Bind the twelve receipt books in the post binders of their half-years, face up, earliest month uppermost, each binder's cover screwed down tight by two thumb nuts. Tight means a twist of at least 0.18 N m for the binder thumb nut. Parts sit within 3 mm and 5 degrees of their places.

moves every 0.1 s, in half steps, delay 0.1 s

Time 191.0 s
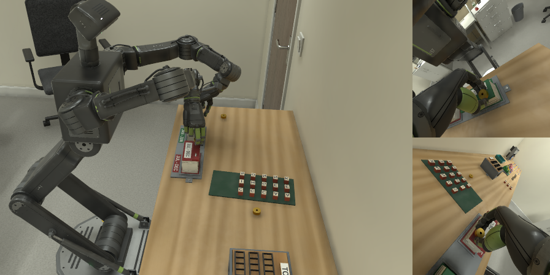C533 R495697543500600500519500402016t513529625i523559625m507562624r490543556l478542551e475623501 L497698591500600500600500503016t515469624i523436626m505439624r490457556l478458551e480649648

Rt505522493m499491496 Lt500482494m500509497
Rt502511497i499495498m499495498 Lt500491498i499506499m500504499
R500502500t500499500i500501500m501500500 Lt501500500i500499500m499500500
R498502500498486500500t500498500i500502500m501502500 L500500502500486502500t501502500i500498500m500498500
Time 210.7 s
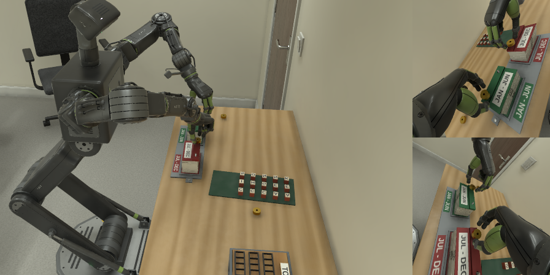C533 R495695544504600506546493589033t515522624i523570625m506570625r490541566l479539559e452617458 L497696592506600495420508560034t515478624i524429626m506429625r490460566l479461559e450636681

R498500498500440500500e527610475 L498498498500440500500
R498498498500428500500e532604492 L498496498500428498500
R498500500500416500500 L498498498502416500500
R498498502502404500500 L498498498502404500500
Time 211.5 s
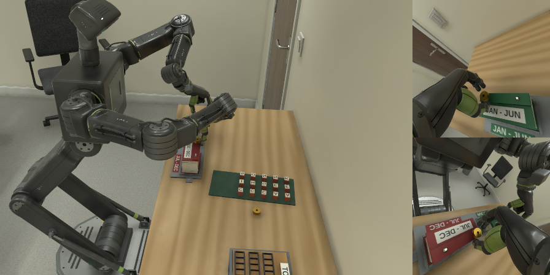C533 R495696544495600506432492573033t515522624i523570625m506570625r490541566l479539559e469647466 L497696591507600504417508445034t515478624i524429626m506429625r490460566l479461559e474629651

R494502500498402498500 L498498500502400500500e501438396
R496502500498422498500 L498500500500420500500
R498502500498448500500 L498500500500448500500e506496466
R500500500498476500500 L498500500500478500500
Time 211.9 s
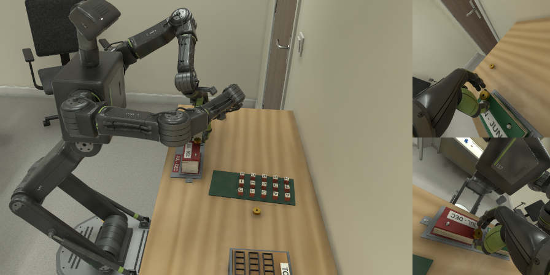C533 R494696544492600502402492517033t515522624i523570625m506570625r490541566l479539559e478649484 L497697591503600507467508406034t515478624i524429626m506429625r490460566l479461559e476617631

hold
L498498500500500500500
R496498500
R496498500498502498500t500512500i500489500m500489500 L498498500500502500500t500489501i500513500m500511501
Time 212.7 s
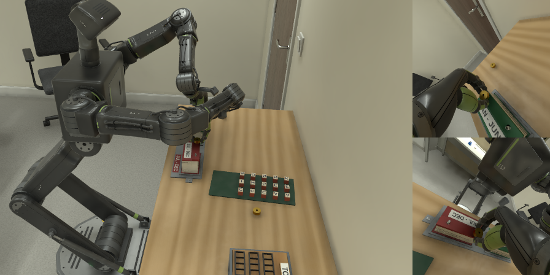C533 R494697544493600501403493522020t514528625i524562626m506563626r490541566l479539559e478649485 L497697591503600507463508408019t515472626i524437626m506438626r490460566l479461559e476617630

R498500500502588500500t503519493i498495497m500494496l501500497 L498500502500588502500t501482494i498512496m499507496r500500497l500500497
R498498500502602500500t503517494i499493498r500500497e453494404 L498498502500602500500t502476492i498514495m499510495e468492582
R498496500502606500500t503518494i499490497m500493497r500500497l501501497 L496498502498606500500t502477492r500500497
R498496500502606500500 L496498504498606500500m500508496r500500497l501499498e450514615
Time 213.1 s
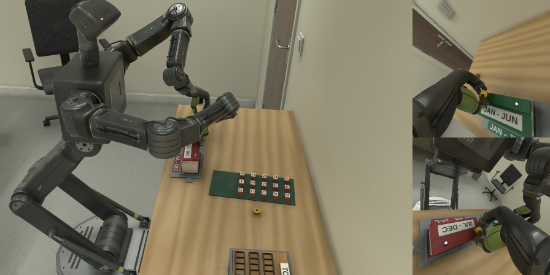C533 R495697544495600505436493576018t514531623i524564625m506562624r490541563l479539557e472649469 L497697591507600504414508450017t514471624i524439626m506439625r490460563l479461557e472615641

R498496500502608500500t503517495r500500497l500500498 L498500504498606500500l501499498
R498494500502598500500m499493498r500500497l500500498e445458445 L498498502500598500500r500500497l501499498e435534611
R498494500502582498500t503515496i498491498l500500498e456440468 L498498502500584500500r500500497l500500498
R500496500500572498500t504518495i498490498r499501497l500501498 L498498502498572500500
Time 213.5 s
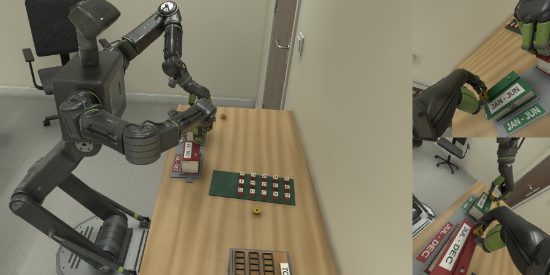C533 R495697544501600507504493600017t514531623i524564624m506562624r491540559l479540554e459643453 L497697592507600499402507521017t515470624i524438626m506439625r490460560l479460554e460620666

R500496500502564500500t503512497i498493498m500496499l500501498 L500500502498564500500r500499498l500500498e456514548
R498496502502556502500 L500500502498556500500e467496524
R496496500500548502500r500501499l500501499e493458512 L500498502500548500500
R496496500500546500500t503513496i499492498m500496498e498490504 L500498502500546500500t502479493i497514495r499499499l500499499
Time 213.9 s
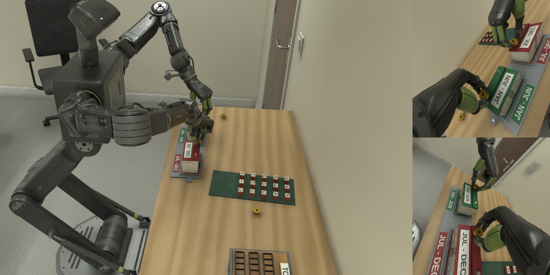C533 R495697544504600506547493588018t515530624i524564625m506562624r490541557l478541551e454629453 L497697592506600495421507561017t515470624i524438626m506439625r491459558l479460552e451623675

R496498500500546500500r500501499e506520498 L500498502500546500500
R496498502500548500500t503512496r500501499e514534497 L500498502500546498500e498518510
R498498502500548500500t503514496m500495498e520532505 L500498500500546498500m500508497r500499499l500499499e507552524
R498498502500548500500t503515495i498491497m500494497 L500498500500548500500e513570523
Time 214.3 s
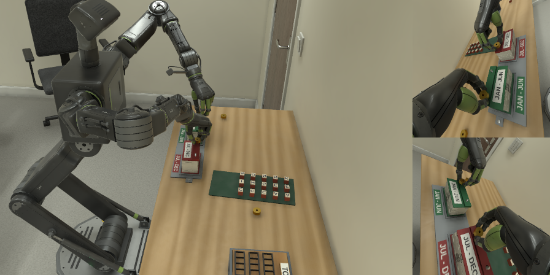C533 R495697543506600505574492567017t515531624i524564625m506562624r490542556l478542551e455631453 L497697592504600494446507584017t515470624i524438626m506439625r490459557l478459551e448622677

R498496502500548500500t504518494i498490496m500493497 L500498500500550500500
R498496500500554500500 L498500500500554500500e522568507
R498498500500570500500i498490497 L498500500500570498500e536578496
R498498500498586500500 L498498502498586500500
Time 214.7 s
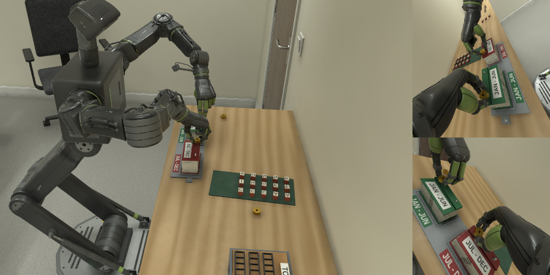C533 R495697543508600503593492535017t515531624i524564625m506562624r490543556l478542551e460633458 L497697592501600493481507598017t515470624i524438626m506439625r490458556l478458551e452636680

R498498502498598500500e561482609 L500500500498600500500
R498498500498606500500 L500500498498606500500
R498498500498608500500e542482620 L498498498500608500500
R498498498498610500500e526472615 L498498498500608498500
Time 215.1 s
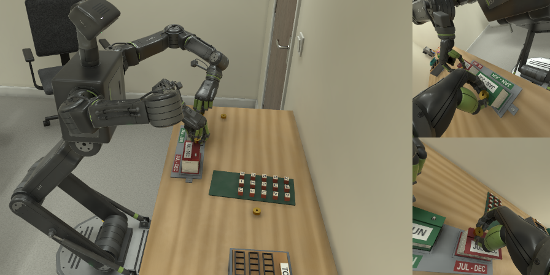C533 R494697543508600498593492464017t515531624i524564625m506561624r490543556l478542551e472630478 L497697592495600493551508586017t515470624i524438626m506439625r490458556l478458551e464645672

R498498498498610500500e511464606 L498498496500608498500
R498498496498608500500e497456598 L498498496500606500500e554492407
R498498496498592500500e494466574 L498498496502590500500
R498498496500570500500e491474555 L498498498502568500500
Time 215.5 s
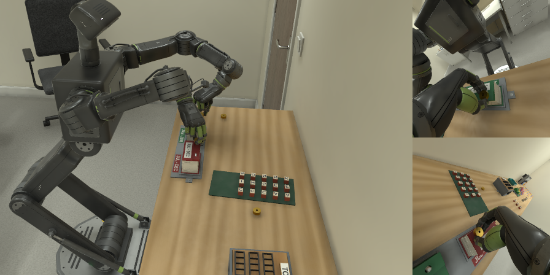C533 R494697544505600492542491410017t515531624i524564625m506561624r490543556l478542551e475623500 L497697592492600497596508525017t515470624i524438626m506439625r490458556l478458551e478646653

R498498496500542502500 L498498498502538500500
L498498498502514500500
hold
hold
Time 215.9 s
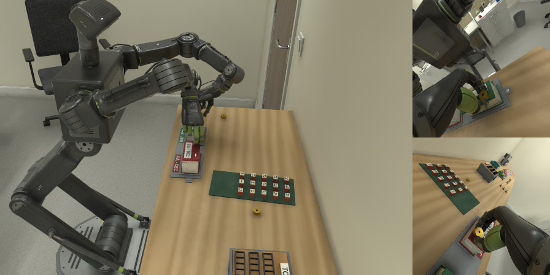C533 R494697544502600492519492402017t515530624i524563625m506561624r490543556l478542551e473619507 L497697592492600500600508501017t514470624i524438626m506439625r490458556l478458551e481645645

R498496496t502510497i499494498m500497499 L498496498t501488497i499508498m500505499r500499500
R498496496500498502500t500501500i500499500m500499500 L498496498500496500500t500499500i500501500m500501500r500499500
R498496496500476502500t500498500i500502500m500502500 L498496498500476500500t500502500i500498500m500498500r500501500
R498496496500450500500t500497500i500504500m500504500e489480483 L498496500500450498500t500504500i500496500m500496500r500501500
R498494496500424500500t500495500i500507500m500508500r500499502l500499501 L498496500500422498500t500507499i500491499m500491499r500501502l500501501e469496564
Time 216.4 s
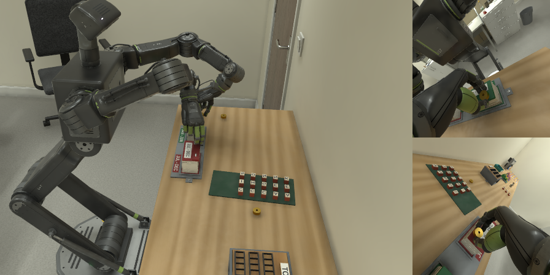C533 R494697543503600492530492405021t515527624i524564625m506562624r490543556l478542551e473619506 L497697591492600499599508514021t514472625i524436626m506437626r490458556l478458551e480645647

R496494498500404502500t500496500i500505500m500508501r500499504l501498503 L496494502500402500500t501507499i499492499r500500504l500502504
R496494498500394502500t500496500m500505501l501498506 L496494502500394500500t501503500i499496500m500495500r500501504l501503504e442498591
R498496498500392500500t500499500i500501500r500499506l500500504 L498494500500392500500m500499500r500501506l501501505
R498496498500392500500l500500502e469500393 L498496498500392500500i500501500e428490582
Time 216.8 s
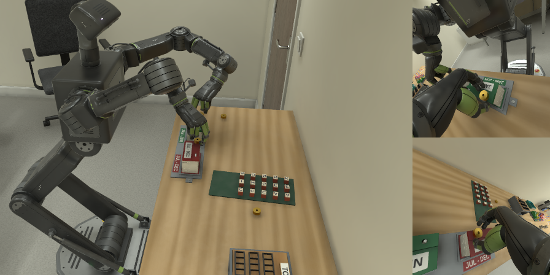C533 R495696543507600495585492447033t515522624i524570625m506570625r490542560l479540555e469614495 L497696592495600495566507575035t515478624i523428626m507429625r490459560l478461554e471645663

R498498498502394500500r500499505l500500502 L498498498500394498500t500499500r500500504l500500503
R498496496502402500500r500500502e457518390 L496498500500402498500
R500498496502412500500r500500502l500500502 L496496498500412498500r500500502l500500502e442470541
R502496498502422500500 L496496498500420500500e455460524
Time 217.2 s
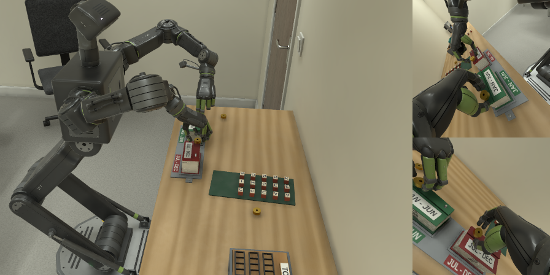C533 R494696543508600501598492519033t515523624i524570625m506570625r490540565l478540558e462616472 L497696592500600493498507600034t515478624i523429625m506429625r490460565l478461558e457642678

R502498498502432500500 L498498498498430500500
R500498498502438500500l501499501 L498498498498438500500
R500498498500440500500e475482487 L496498498500442500500e490480500
R500496498500448500500e480464507 L496496498500446500500e498498500
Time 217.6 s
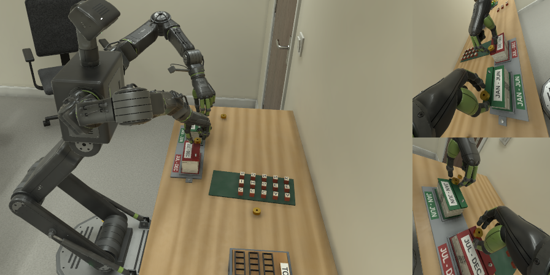C533 R494696544506600504576493564033t515523624i524570625m506570625r490540566l479539559e454619459 L497696592504600493450508586034t515477624i523429625m506429625r490460566l478461559e449635681

R502496500502456498500 L498498500500454500500e506514500
R504498502502460498500e500506494 L500498500500458500500e512520497
R504498500500462498500e509548472 L500498498500458500500
R500498498500460500500 L498498498500460500500e519506485
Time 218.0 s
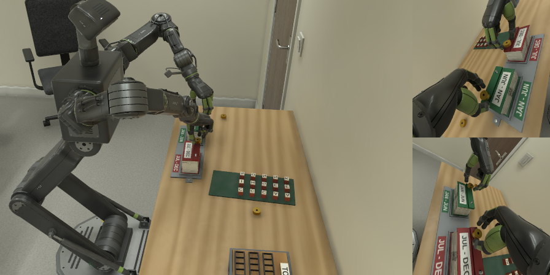C533 R495696544504600506551493585033t515523624i524570625m506570625r490540566l479539559e452615460 L497696592506600495424508565034t515477624i523429625m506429625r490460566l478461559e450636682

R498498498500452500500e518596461 L498498496502454500500
R498498500500438500500e529616473 L498498498502438500500
R498500500500428500500 L498498498500426500500
R498500500500416500500 L498498496500416500500
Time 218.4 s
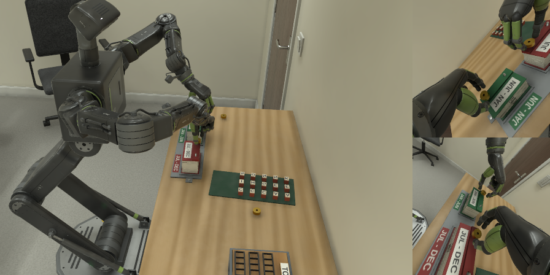C533 R495696544501600507515493599033t515523624i524570625m506570625r490540566l479539559e456634453 L497696592507600498405508530034t515477624i523429625m506429625r490460566l478461559e456635677

R496500502500402498500 L498498498502402500500e581470394
R496498502500394498500 L498498498502394500500
R496498502500392500500 L498498498502392500500e562468375
R496500502500392500500 L496500498502392500500e538442372
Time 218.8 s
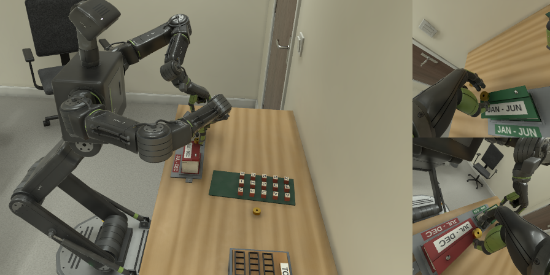C533 R495696544496600506446493584033t515523624i524570625m506570625r490540566l479539559e466647461 L497696591507600502408507461034t515477624i523429625m506429625r490460566l478461559e471630657

R496504502498390500500 L496500500502390500500e514426375
R496504500498402498500 L498500500502402500500e505446402
R496502500498424498500 L498500498500422500500e501468430
R496500500498452498500 L498500500500452500500
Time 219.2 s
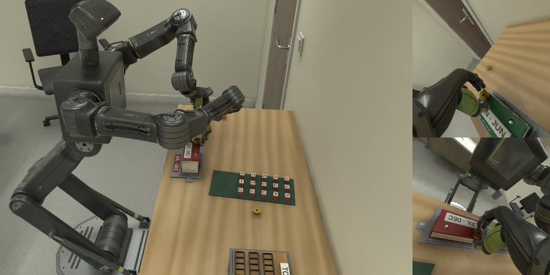C533 R494696544493600503404492526033t515523624i524570625m506570625r490540566l479539559e477649481 L497697591504600507459508409034t515477624i523429625m506429625r490460566l478461559e476618633

R498500500 L498498500500480500500
R498498500498496500500
hold
Rt500501500m500499500 Lt500499500i500501500m500501500
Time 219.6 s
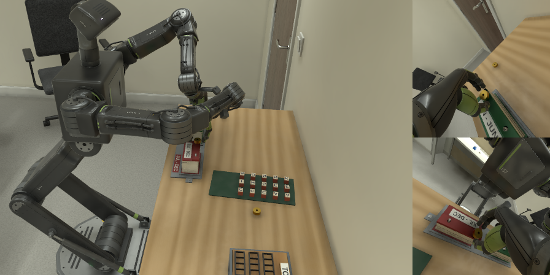C533 R494696544492600501401492511033t515523624i524570625m506570625r490540566l479539559e479649487 L497697591503600508473508404034t515477624i523429625m506429625r490460566l478460559e476617628

R500500500500502498500t500512500i500489500m500489500 L498500500500502500500t500489500i500512500m500512500
R500502500500506498500m500489500 L498500500500506500500
R498502498500522500500t500506500i500494500m500496500 L498500500500522502500t500494500i500503500m500505500
R498500498500542500500t501502498i499503499m500503499r500500499e488500465 L498500500500542502500t501495498i499502498m500501498r500500499e491490516
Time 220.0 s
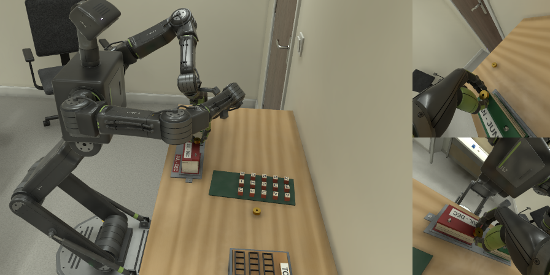C533 R494697544493600501401493515019t514529625i524563626m506562626r490540566l479539559e479649486 L497697591503600508469508405019t515471625i524437626m507436626r490460566l478461559e476617629

R498500498500568500500t502510496i498500498m500500497r500500497l500500498 L498500500500566500500t501486495i499505497m499505496r500500497l501500498
R498500498500590500500t503518493i498495497m500495496e466498418 L498500502498590500500t501480493i499509497m499508496
R498498498502604500500t504516495i499493498r500500497l501500497 L496498504498604500500r500500497l501500497
R498496500502608500500t504516495i499491498m500492498r500500497e445488405 L496498504498606500500t500481494i499509498m500509497r500500497e459500600
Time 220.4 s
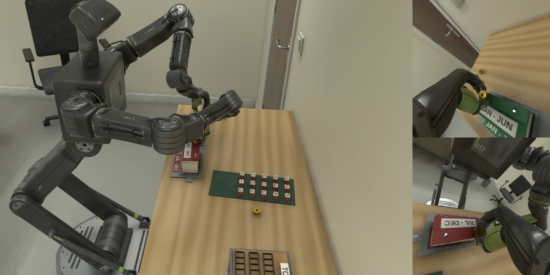C533 R495697544495600504423493563018t514532623i523565624m506563623r490540563l479539558e474649474 L497697591505600505424507435017t516469624i524438625m506437624r490460563l479460557e473615636

R498496500502608500500l501501497 L498498504500606500500l500500498
R498496500502608500500t503516495i499490497r500500497 L498498504498606500500r500500497l500500498e438528623
R498496502502596500500t503517495r500500497l500500498 L498498504498596498500l500500498
R498494502502580500500t502518495m500493498l500500498e458442470 L500498504498580498500t499481493r500500497l500499498e442532585
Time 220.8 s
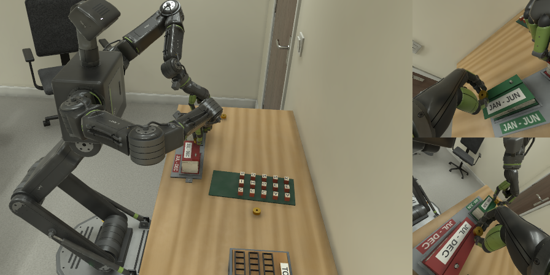C533 R495698543499600507490493599017t515531623i524564624m506562624r491540560l479540554e462645456 L497697591507600500400507507017t516469624i524438625m506437625r491460560l479460555e463617660

R498494500502568500500r500501497l500500498 L500500504498570500500
R498496500502562498500 L500498502498562500500t499482494r499499498l500499498
R496496500500554500500 L502500502498552500500e469494524
R496496500500548502500i498491498m499493497r499501499l500501499 L502500502498546500500t499484495i498507498m500508497l500499498
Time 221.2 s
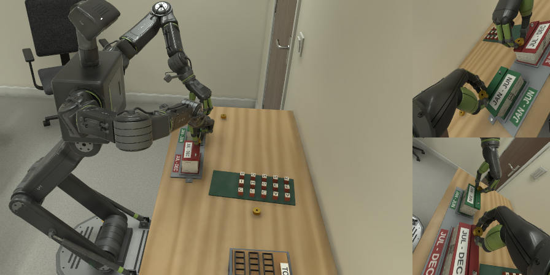C533 R495698543504600506538493592017t514531624i524564624m506562624r491541557l479540552e455632452 L497697592506600496416507554017t516469624i524438625m506436625r490459557l479459552e452623674

R496496502500544502500e500488506 L500498502500544500500t499487496i499505498m500506498r500499499
R496496502500544500500e506520496 L500498502500544500500t499485495i499506498m500507497
R496498502500544500500t504518494i499491497r500501499l500501499e512532495 L502498502500544500500t499483494i499508497m500509496r500498499e498506506
R498498502500544500500e516534501 L502498502500544500500t499481493e505546522
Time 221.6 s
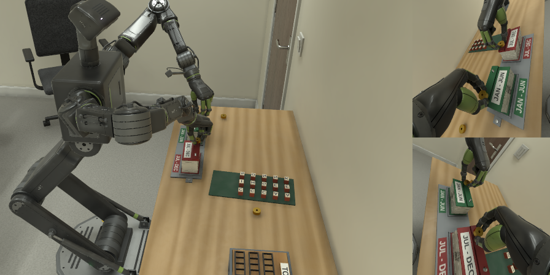C533 R495697543505600505566493575017t514531624i523564625m505562624r490542557l479541551e454629453 L497697592505600494438507578017t515469624i524438625m506436625r490458556l478458551e448618674

R498498502500546500500 L502500502498544500500e509570530
R498498502500546500500 L500500500498546500500e513576525
R498496502500546500500 L498498500500546500500e517568515
R498498502498560500500 L500500500500560500500e528572503
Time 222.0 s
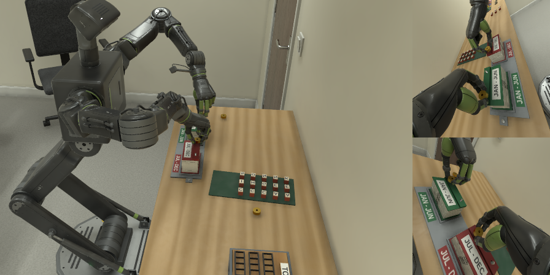C533 R495697543507600504587492550017t514531624i524563625m505562624r490542556l478542551e458632455 L497697592503600493466508594017t515469624i524439625m507436625r490457556l478458551e450630679

R498498500498580500500 L500500500500578500500e543574488
R500498502498594500500 L500500500498592502500
R500498502500602500500 L498500498500602502500
R500498500498608500500e552496616 L498498496500608500500e576516426
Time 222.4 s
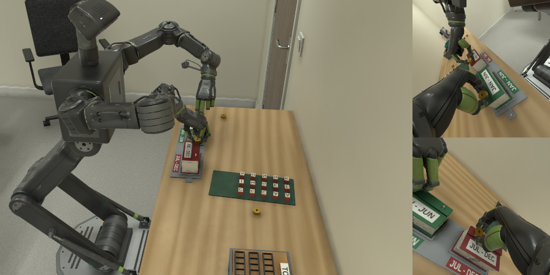C533 R495697543508600500599492493017t514531624i524563625m505562624r490542556l478542551e467630469 L497697592498600493523508597017t515469623i524439625m507436625r490457556l478458551e458643677

R498500498498610500500e534476620 L498498496500610500500
R498500498498610500500e521474611 L498498496500610502500
R498498498498610500500e507468602 L498498494500608502500
R498498496498600500500e496464588 L498498494500600500500e550492409
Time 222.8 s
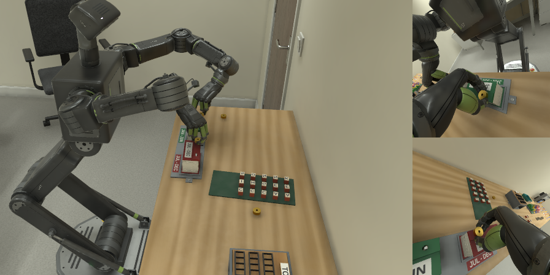C533 R495697544506600495565492425017t514531624i524563625m505561624r490542556l478542551e475626492 L497697592493600495585508552017t515469623i524438625m507436625r490457556l478458551e473646661

R498498496498582500500e491468569 L498498494502582500500
R498498496498556502500e490476547 L496496494502556500500
R496498496498528502500 L496496496502528502500
hold
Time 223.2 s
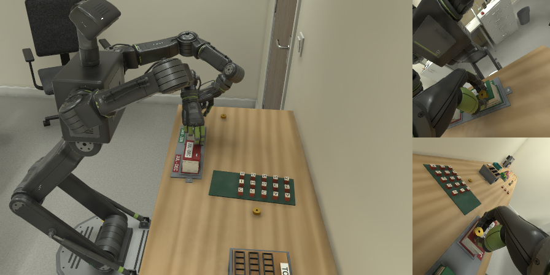C533 R495697544503600492520492402017t514531624i524563625m505561624r490542556l478542551e473619507 L497698592492600499600508503017t515469623i524438625m507436625r490457556l478458551e480645646

hold
Lt500484495i499507498m499509497
Rt503510497i499495499m500496498 Lt500491497i499504499m500505498
Rt500501500i500499500m500499500 Lt500499500i500501500m500501500
R498496496500490502500t500498500i500502500m500502500 L498496498502490498500t500502500i500498500m500498500
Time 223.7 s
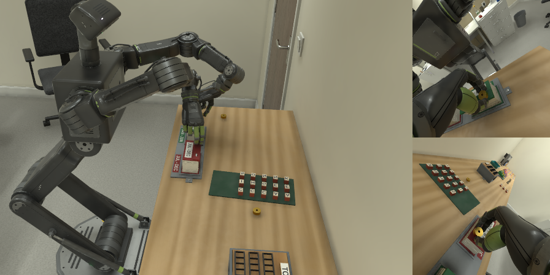C533 R494697544503600492519492402018t514530624i524564625m505561624r490542556l478542551e473619508 L497697592492600499600508502018t515469624i524438625m507436625r490457556l478458551e481645645

R498496496500466502500t500497500i500504500m500504500 L498496498502466498500t500503500i500496500m500496500
R496496496500440500500t500495500i500507500m500508500r500499502l500499501 L498496498500438500500t500505500i500493500m500494500r500501502l500501501e478496547
R496496498500414500500t501496500i500505500m500507501r500499504l500499503 L498494500500414500500t500505500i499493500m500495500r500502504l500501504
R496494498500398502500t501497500m501505501r500497505l501498506e481476437 L498492502500398500500m500497500r500501503l500501503
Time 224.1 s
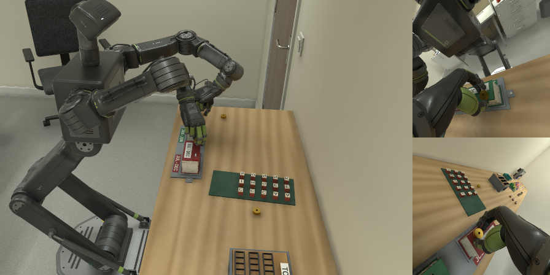C533 R495697543505600493548492413029t514525624i524569625m505567624r490542557l478541551e472617504 L497697591493600498594508533027t515474624i524432625m507431625r490458557l478459551e479644651

R496494498500392502500r500499506 L496494502500392500500i500498500r500501506l501501505
R498494498500392500500t501500500 L496496502500392500500l500500503e430492588
R498498498500392500500r500501503l500500502e467506389 L498498500500392500500r500501504l500500503
R498498496502398500500r500500502l500500502 L498496498500396498500r500500502
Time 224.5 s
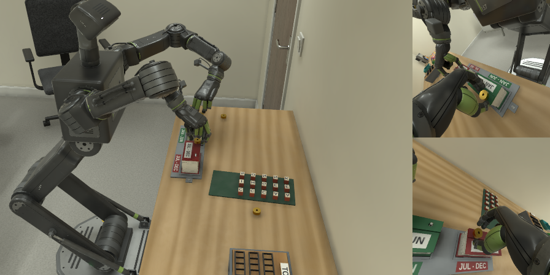C533 R495696544508600497596492473033t515523624i524570625m506570625r490540563l479539557e467613487 L497697592496600494543508590032t515476624i524429625m507429625r490459563l478460557e466643669

R500496496502408500500r500500502e457522394 L496496498500406498500r500500502l500500502
R500498496502416500500r500500502l500500502 L496498498500414500500r500500502e448468533
R500496498502424498500 L498498500500424500500l501500501
R502498498502436500500 L498498498500436500500l501501501
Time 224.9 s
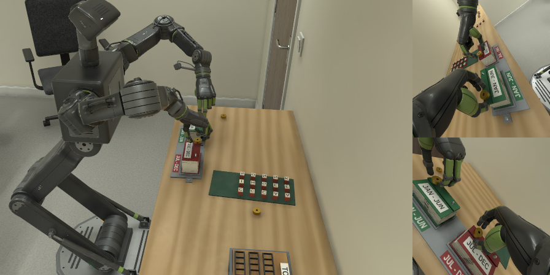C533 R494696544507600502592492539032t515523624i524570625m506570625r490540566l479539559e458617466 L497696592501600493477507597032t515476624i524429625m507429625r490460566l478460559e453638680

R502498498500442500500e475494475 L496498498500442500500
R502498498500444500500e478468499 L496498498500444500500e492482500
R500496500502452500500 L498498498500450500500e502508502
R502496500502460498500 L500498500500456500500
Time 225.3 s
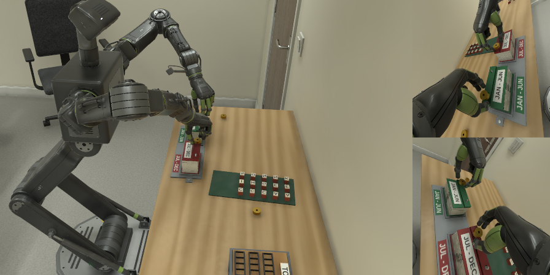C533 R495696543505600505567493574032t515523624i524570625m506570625r490540566l478539560e453616460 L497696592504600494439507579032t515476624i524429625m507429625r490460566l479461559e449632681

R504496500500462498500e502510492 L500498500500460500500e510518498
R502498500500462498500 L498496498500462500500e516522495
R498500500500462500500e514580457 L498498498500462500500e520520493
R498500500500456500500e520602459 L498498496502456500500
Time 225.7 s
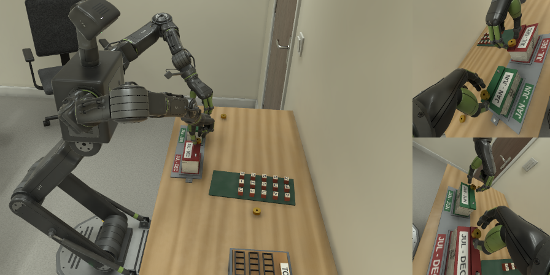C533 R495696544504600506544493590032t515523624i524570625m506570625r490540566l478539560e453617459 L497696592506600495419507558032t515476624i524429625m507429625r490460566l479461559e451636681

R498498500500440500500e527618471 L498498496502440500500
R498498498500428500500 L498496498502428498500
R498500498500414500500 L498498498500416498500
R498498502500402498500 L498498498500402500500
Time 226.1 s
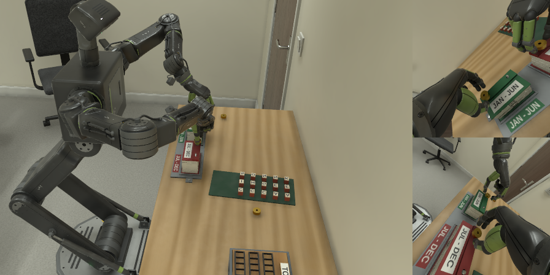C533 R495696543500600507500493600032t515523624i524570625m506570625r490540566l478539560e458639453 L497696592508600499402508516032t515476624i524429625m507429625r490460566l479461559e459634674

R496500504500394500500 L498500498502394500500
R496500502500392500500e562522587 L498500496502392502500e564462371
R496502502500390500500 L496502498502392502500e534426368
R494502500500392498500 L498500500504390500500e514422375
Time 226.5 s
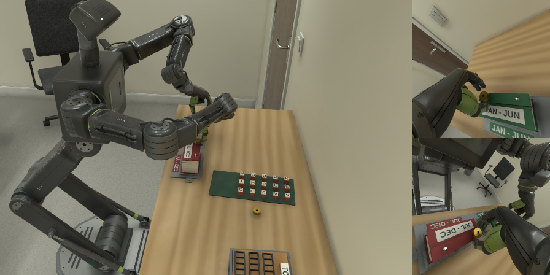C533 R495696544495600506430492571032t515523624i524570625m506570625r490540566l478539560e470648466 L497697591506600503418507444032t515476624i524429625m507429625r490460566l479461559e475629651

R494502500498404498500 L498498500502402500500e503444400
R496500500496422498500 L498498498500422500500e501470432
R498502500496450498500 L498500500500452500500e500486460
R498500500 L498500502500480500500
